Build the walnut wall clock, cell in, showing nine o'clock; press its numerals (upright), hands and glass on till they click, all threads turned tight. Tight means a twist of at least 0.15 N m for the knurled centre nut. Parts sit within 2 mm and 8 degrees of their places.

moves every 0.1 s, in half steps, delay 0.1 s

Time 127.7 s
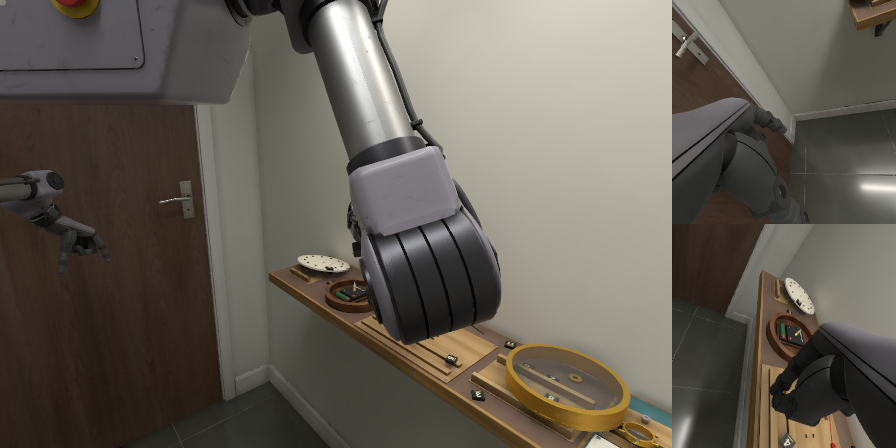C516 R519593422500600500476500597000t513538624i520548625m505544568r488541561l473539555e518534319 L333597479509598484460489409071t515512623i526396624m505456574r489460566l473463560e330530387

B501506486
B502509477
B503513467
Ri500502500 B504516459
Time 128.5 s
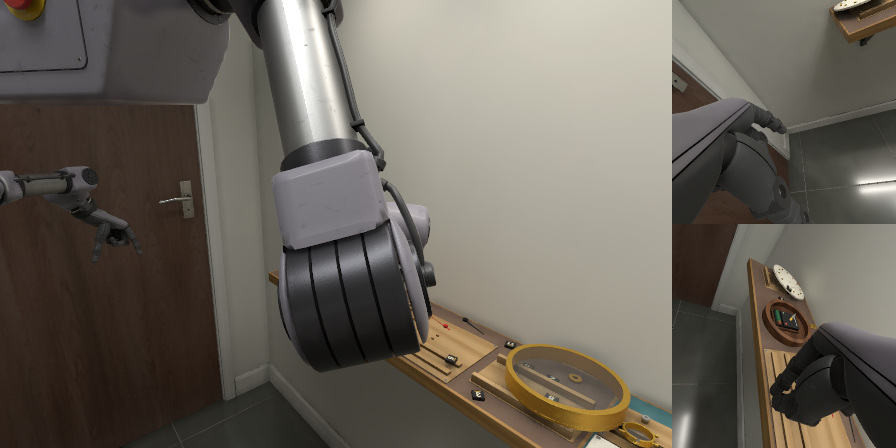C516 R520593410500600500493500600000t513538624i520548625m505544568r488541561l473539555e501534309 L346597499506598483445489417071t515512623i526396624m505456574r489460566l473463560e327530409

Ri500502500 B508528426
B509530421
B509531417
Rt501503499 B510532415
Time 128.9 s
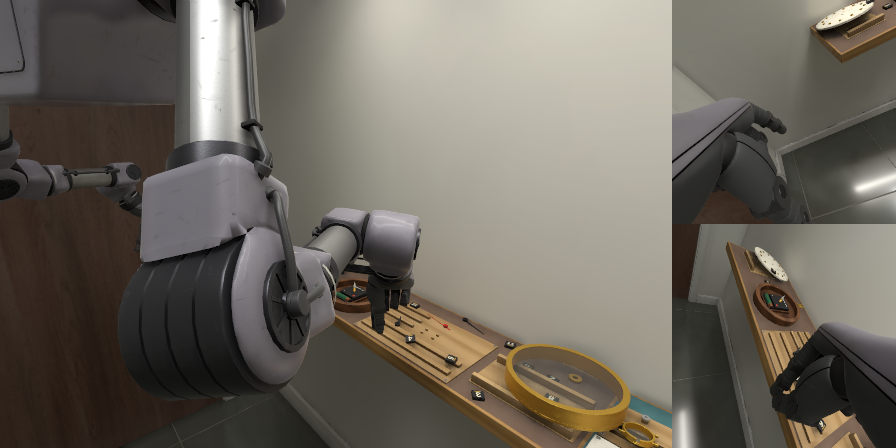C516 R518593394500600500518500598000t513538624i520548625m505544568r488541561l473539555e472534300 L370598523502598482426489433071t515512623i526396624m505456574r489460566l473463560e332530444

B510532415
B510533414
B509533413
B509531418
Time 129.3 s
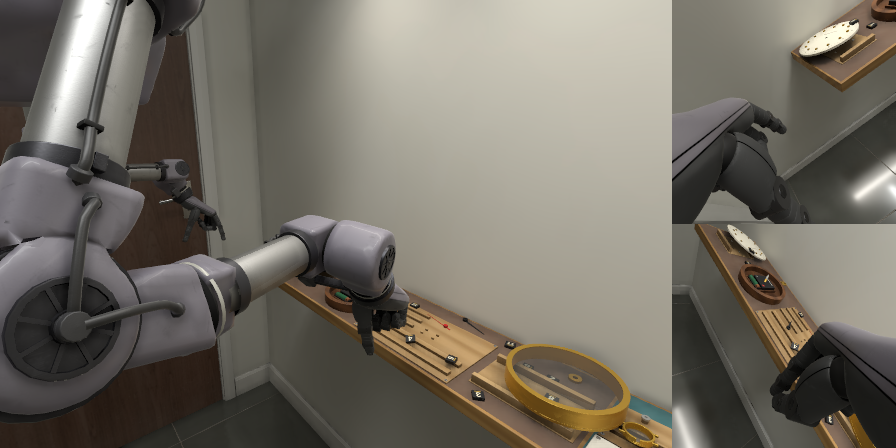C516 R512593380500600500542500591000t513538624i520548625m505544568r488541561l473539555e444534300 L401597540497598482412489454071t515512623i526396624m505456574r489460566l473463560e343530474

B509529421
B509528425
B508527428
B507525434
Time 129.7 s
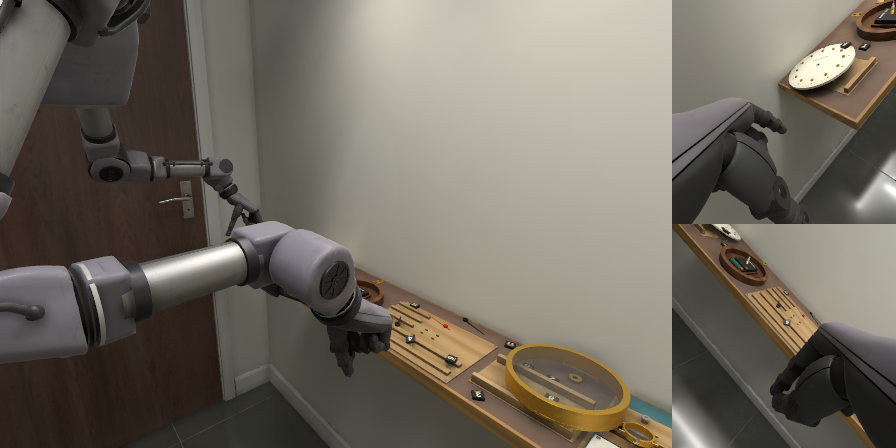C516 R503593367500600500561500579000t513538624i520548625m505544568r488541561l473539555e419534305 L431597549493598483404489475071t515512623i526396624m505456574r489460566l473463560e360530497

Ri500501500 B506523441
Rt501504499 B505520448
B504517454
B503514463
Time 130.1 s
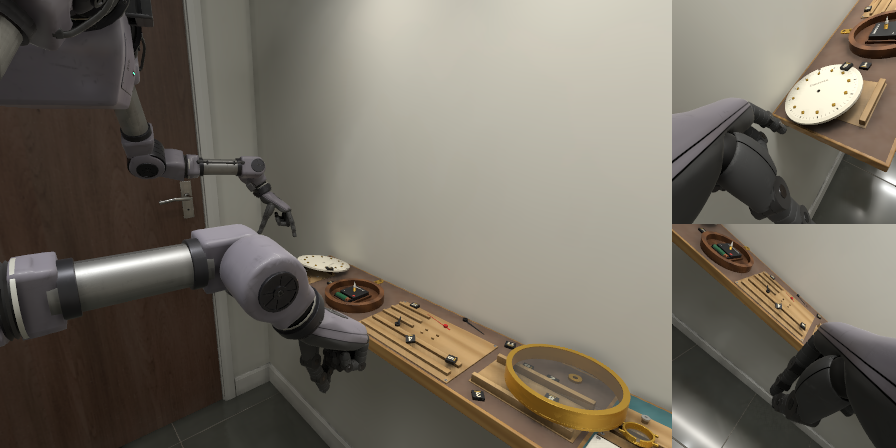C516 R496593361500600500572500569000t513538624i520547625m505544568r488541561l473539555e406534310 L452597551491598484401489490071t515512623i526396624m505456574r489460566l473463560e371530508

B502511472
B502507482
Ri500502500 B501503491
Ri500502500
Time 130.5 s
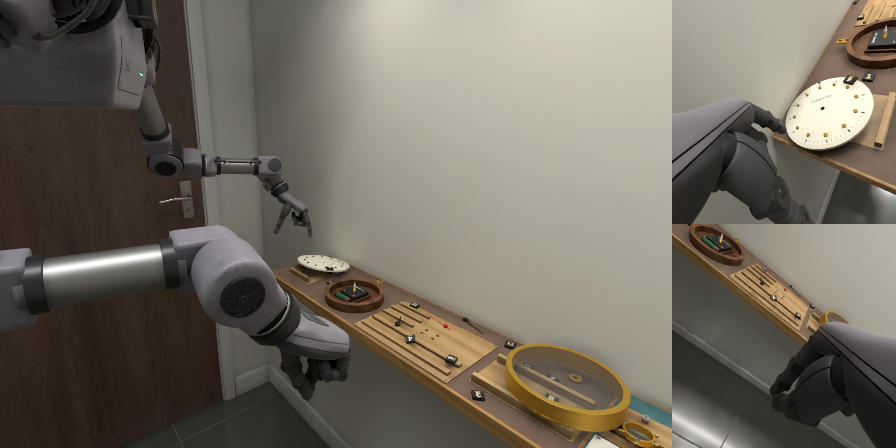C516 R491593357500600500578500562000t513538624i520547625m505544568r488541561l473539555e397534315 L465597551489598485401489499071t515512623i526396624m505456574r489460566l473463560e381530515

Rt501503499
hold
Ri500502500
Ri500502500
Ri500502500
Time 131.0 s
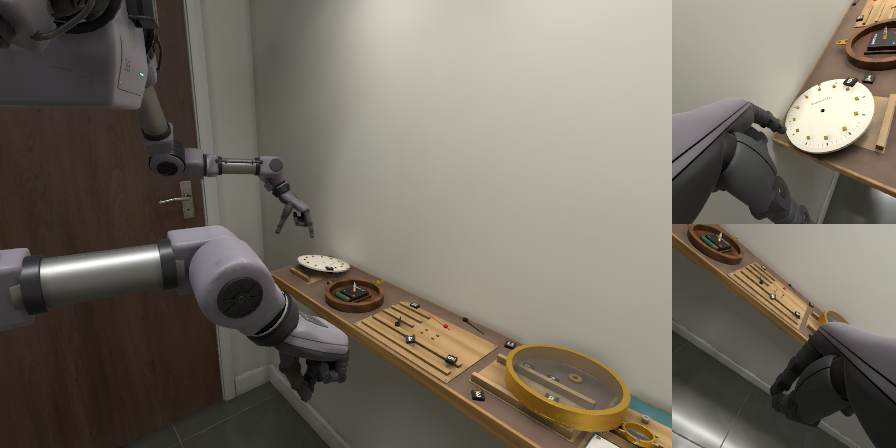C516 R491593357500600500578500562000t513538623i520547625m505544568r488541561l473539555e397534315 L465597551490598485401489499071t515512623i526396624m505456574r489460566l473463560e380530515

Ri500502500
Ri500502500
Ri500502500
Ri500502500
Ri500502500 Lt500498501i499507501
Ri500502500 L502502499t500494501i499510501
Ri500502500 L504504499t500491501i499512501
Ri500502500 L507506496t500489501i499510498
Ri500502500 L507508496t500489501i499510493
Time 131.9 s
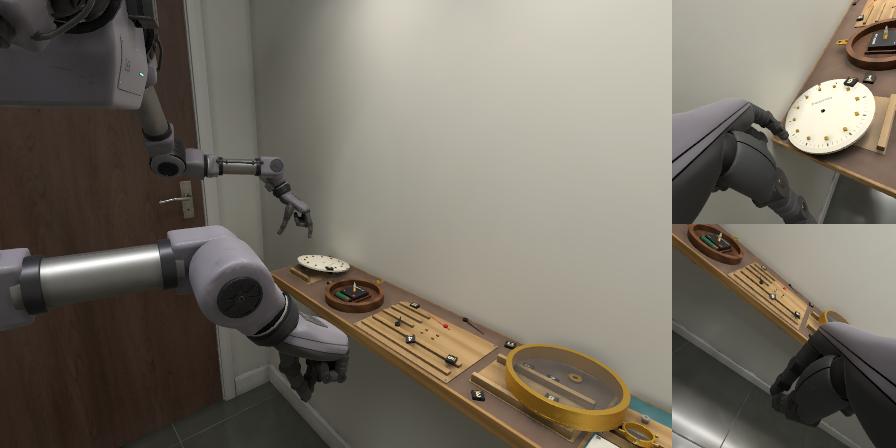C516 R491593357500600500578500562000t513538623i520547625m505544568r488541561l473539555e397534315 L466598550490598485401489499056t515504625i524410625m505456574r489460566l473463560e381531514

Ri500502500 L507508496t500493499i499510488
Ri500502500 L509508495t500496496i500509486
Ri500502500 L511508494t500494492i499509491
Ri500502500 L511510494t500492488i499509496
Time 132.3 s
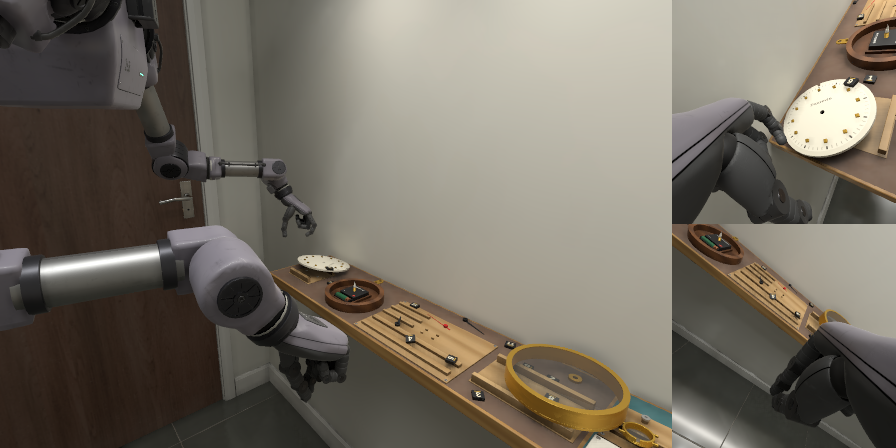C516 R491593357500600500578500562000t513538623i520547625m505544568r488541561l473539555e397534315 L468600549490598485401489499039t515494622i524423610m505456574r489460566l473463560e384532513

Ri500502500 L513512494t500491487i499510500
Ri500502500 L513514494t500490491i499511500
Ri500502500 L515514493t500490496i500505500
Ri500502500 L515514493t500490498i500505499
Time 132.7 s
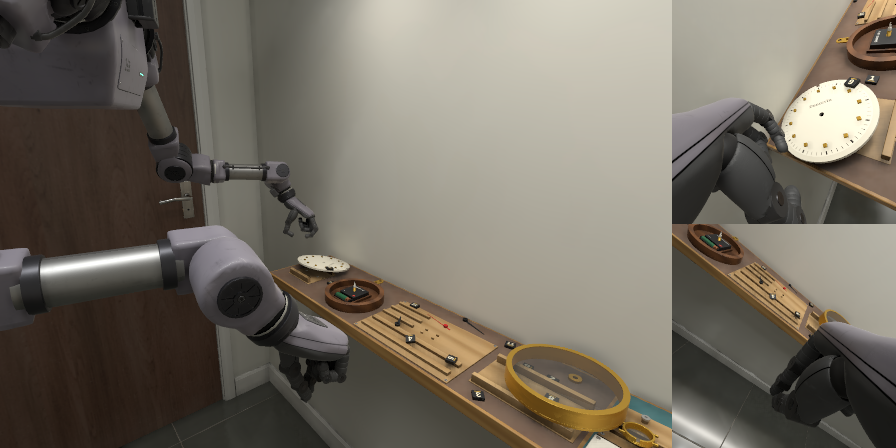C516 R491593357500600500578500562000t513538623i520547625m505544568r488541561l473539555e397534315 L470602548490598485401489499023t516483609i523434610m505456574r489460566l473463560e387534511

Ri500502500 L516516491t500490499i500504500
Ri500502500 L518516490t500490500
Ri500502500 L518516492t500499499i499504498m500500499l500500499
Ri500502500 L516514492t500505500i500501500m500500499
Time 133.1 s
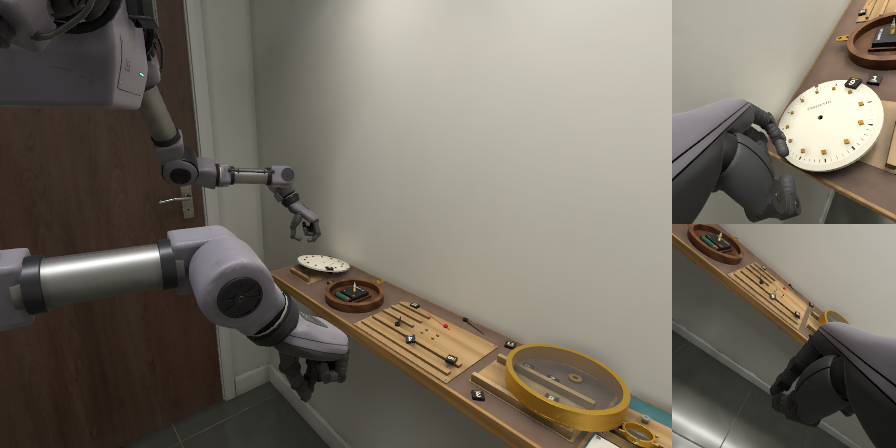C516 R491593357500600500578500562000t513538623i520547625m505544568r488541561l473539555e397534315 L474606546490598485401489499008t516471608i522439609m505456574r489460566l473463560e392536508

Ri500502500 L515514493t500503500m500501500
Ri500502500 L513514494t500497500i500499501m500500501
Ri500502500 L515512493
Ri500502500 L515512493t500495500
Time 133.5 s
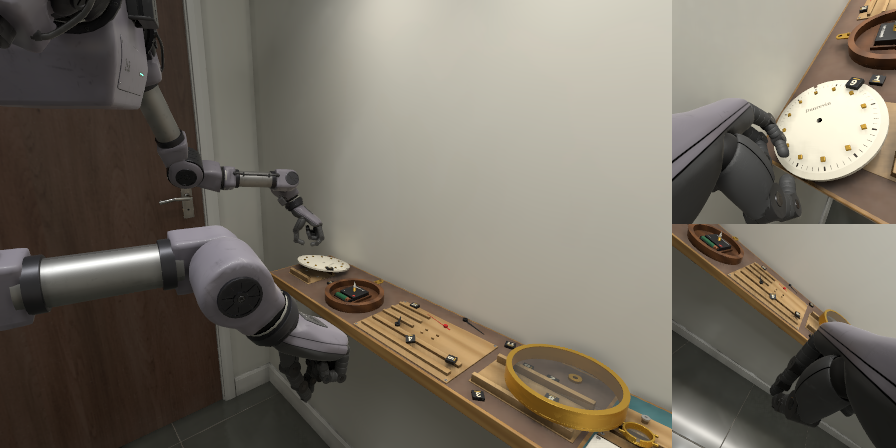C516 R491593357500600500578500562000t513538623i520547625m505544568r488541561l473539555e397534315 L476608545489598485401489499009t516472608i522439610m505457574r489460566l473463559e395537506

Ri500502500 L511510494t501489495i499510494m500500498r500500498l500500499
Ri500502500 L509510495t500499500i500499500m500500499r500500499
Ri500502500 L511510494t500501501i500497501r500500501l500500501
Ri500502500 L511510494m500500501r500500501
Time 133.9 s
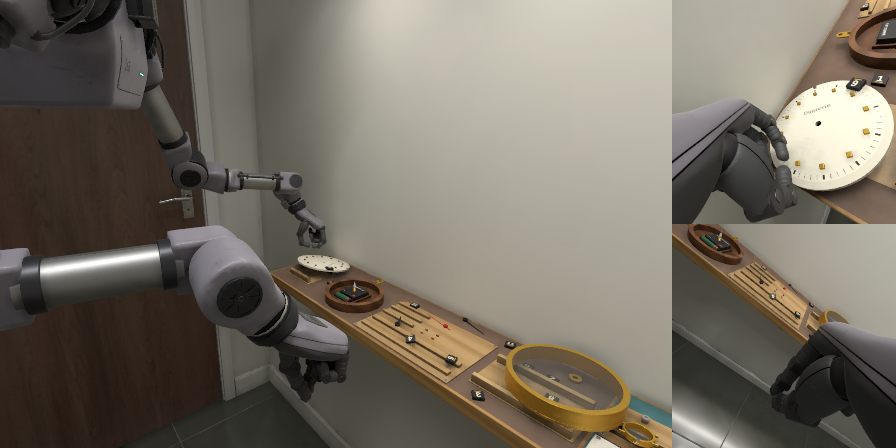C516 R491593357500600500578500562000t513538623i520547625m505544568r488541561l473539555e397534315 L479611544490598485401489499004t516467607i522441609m505456574r489460565l473463558e400538504

Ri500502500 L507508496
Ri500502500 L506506498
Ri500502500 L506506498
Ri500502500 L506506498
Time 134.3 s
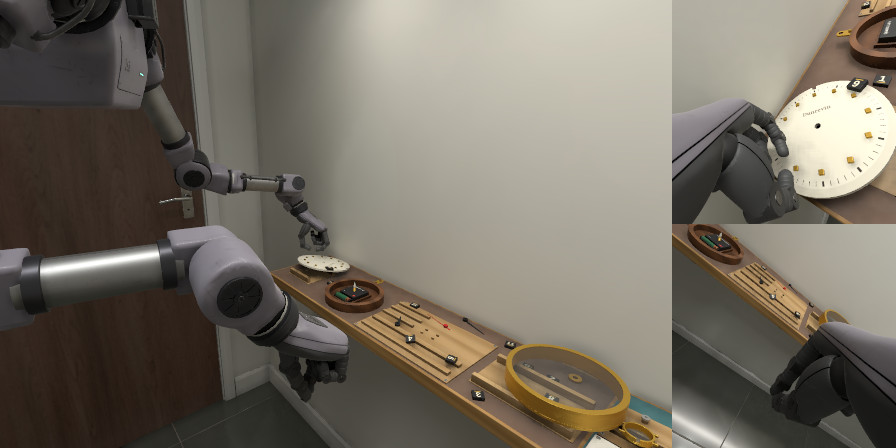C516 R491593357500600500578500562000t513538623i520547625m505544568r488541561l473539555e397534315 L480612543490598485401489499006t516468608i522439609m505456574r489460566l473463560e401538503

Ri500502500 L505504496
Ri500502500 L504502499
Ri500502500 L502502499
Ri500502500
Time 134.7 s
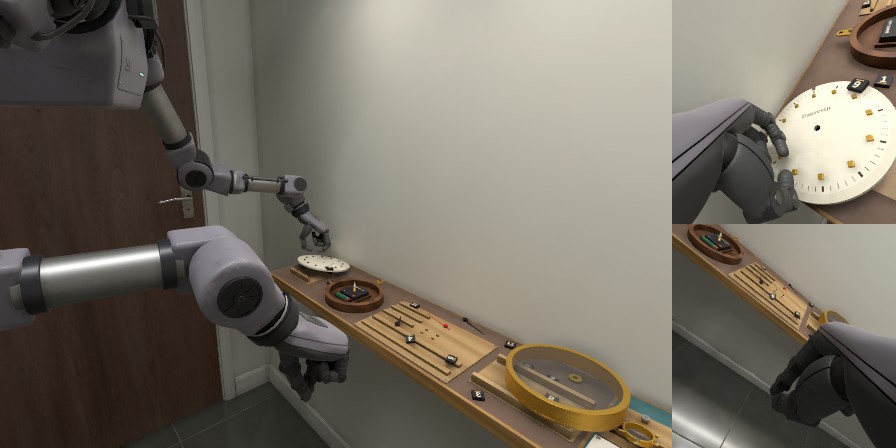C516 R491593357500600500578500562000t513538623i520547625m505544568r488541561l473539555e397534315 L481613543490598485401489499006t516468608i522439609m505456574r489460566l473463560e403538503

Ri500502500
Ri500502500
Ri500502500
Ri500502500 L498502501
Ri500502500 L496506499
Ri500502500 L496512499
Ri500502500 L497516499
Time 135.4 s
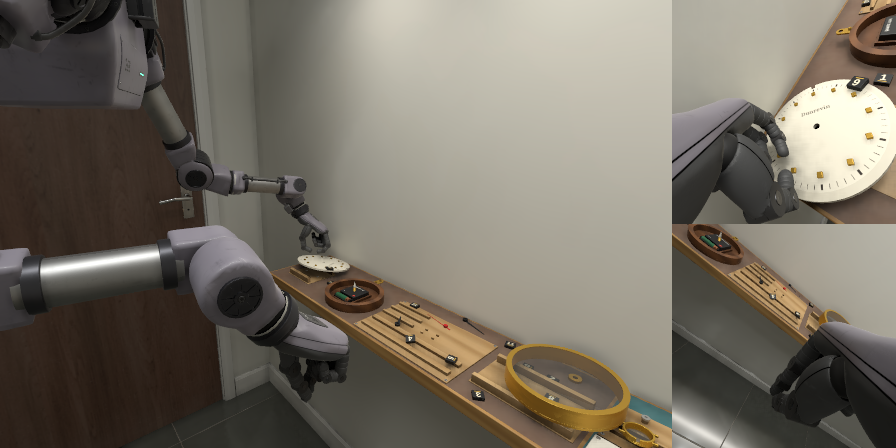C516 R491593357500600500578500562000t513538623i520547625m505544568r489541561l473539555e397534315 L481614543490598485401489499006t516468608i522439609m505456574r489460566l473463560e403538503

Ri500502500 L499516498
Ri500502500 L499514498
Ri500502500 L499508498
Ri500502500 L499504498
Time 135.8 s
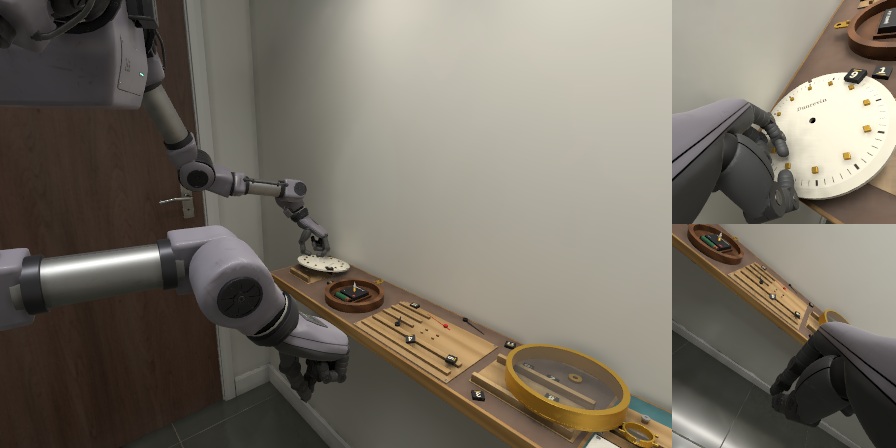C516 R491593357500600500578500562000t513538623i520547625m505544568r488541561l473539555e397534315 L481617542490598485401489499006t516468608i522439609m505456574r489460566l473463560e404538502

Ri500502500
Ri500502500
Ri500502500 L500502500
Ri500502500
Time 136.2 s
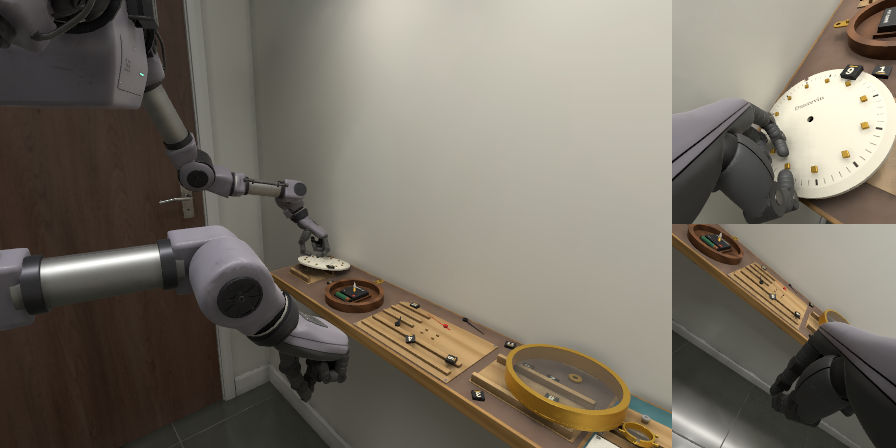C516 R491593357500600500578500562000t513538623i520547625m505544568r488541561l473539555e397534315 L481617542490598485401489499006t516468608i522439609m505456574r489460566l473463560e404538502

Ri500502500
Ri500502500
Ri500502500 Lt500496500i500503500
Ri500502500 Lt500494500i500504500
Ri500502500 Li500505500
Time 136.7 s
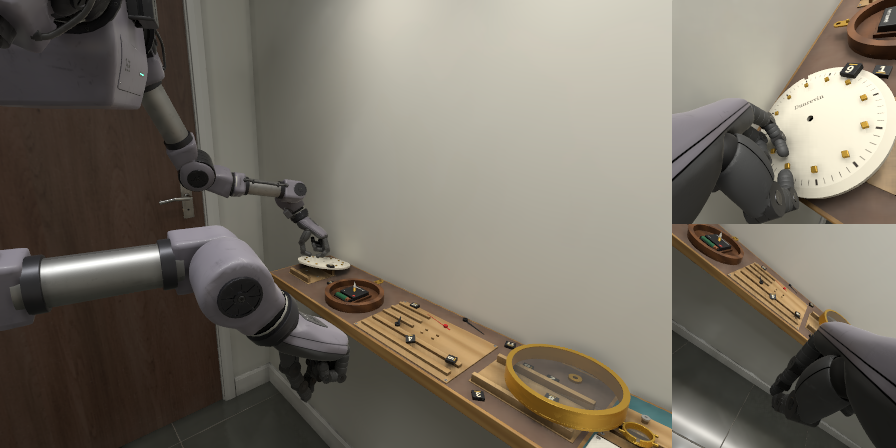C516 R491593357500600500578500562000t513538623i520547625m505544568r488541561l473539555e397534315 L481617542490598485401489499003t516466608i522440609m505456574r489460566l473463560e404538502

Ri500502500 Li500505500
Ri500502500 Lt500498500i500505500
Ri500502500 Lt500498500i500505500
Ri500502500 Lt500502500i500501500
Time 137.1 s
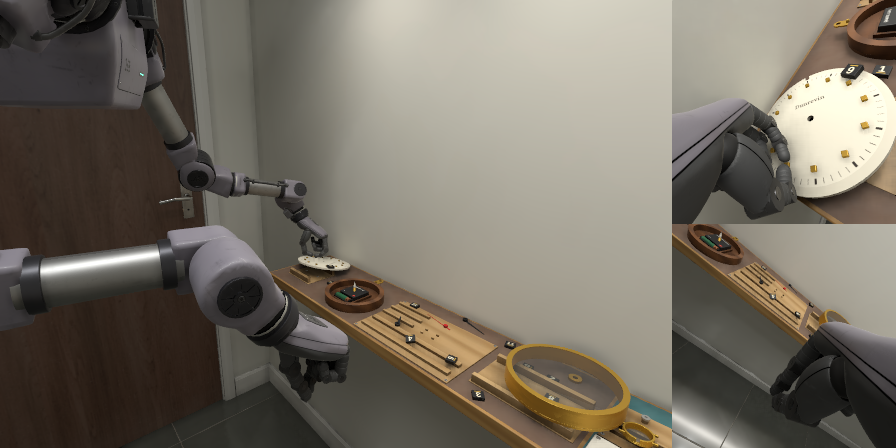C516 R491593357500600500578500562000t513538623i520547625m505544568r488541561l473539555e397534315 L481617542490598485401489499000t516462608i521446610m505456574r489460566l473463560e404538502

Ri500502500 Lt500499499i500502498m500500499l500500499
Ri500502500 Lt501496498i500504497m500500497r500500497l500500498
Ri500502500 Lt501494497i500505496l500500497
Ri500502500 Lm500500497r500500497
